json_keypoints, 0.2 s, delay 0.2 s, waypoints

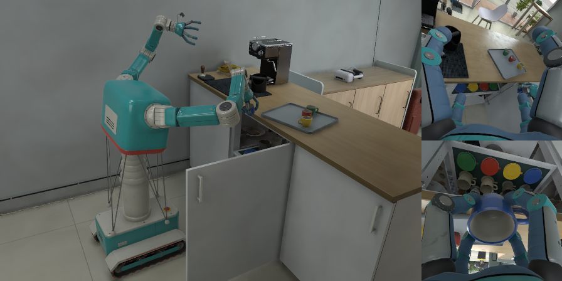R 545 -324 927, 38 -1 -93, 55 81 22, 45, tips 0 -28 123, 29 0 123, 0 30 123, -29 0 123. L 490 163 1248, 84 -48 -24, 10 -31 95, 120, tips 0 67 123, 66 0 123, 0 -66 123, -67 0 123. Base. Camera -602 -1774 1618, 48 76 -43, 85 -52 3
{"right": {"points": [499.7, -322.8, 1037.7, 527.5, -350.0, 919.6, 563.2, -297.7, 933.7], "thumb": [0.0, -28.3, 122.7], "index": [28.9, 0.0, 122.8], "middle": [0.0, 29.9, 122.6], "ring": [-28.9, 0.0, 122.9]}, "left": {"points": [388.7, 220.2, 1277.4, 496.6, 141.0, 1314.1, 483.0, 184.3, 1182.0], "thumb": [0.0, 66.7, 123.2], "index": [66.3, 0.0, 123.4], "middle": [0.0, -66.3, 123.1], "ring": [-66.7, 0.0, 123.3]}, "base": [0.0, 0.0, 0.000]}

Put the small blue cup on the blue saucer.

{"right": {"points": [527.3, -274.5, 959.2, 564.1, -284.2, 842.7, 585.6, -241.2, 856.7], "thumb": [0.0, -14.9, 117.6], "index": [9.5, 0.0, 115.3], "middle": [0.0, 10.5, 115.3], "ring": [-8.4, 0.0, 114.8]}, "left": {"points": [389.0, 220.9, 1276.9, 496.8, 141.6, 1313.3, 483.5, 185.0, 1181.9], "index": [66.6, 0.0, 123.3], "middle": [0.0, -66.7, 123.0], "ring": [-66.3, 0.0, 123.2]}, "base": [0.0, 0.0, -0.001]}
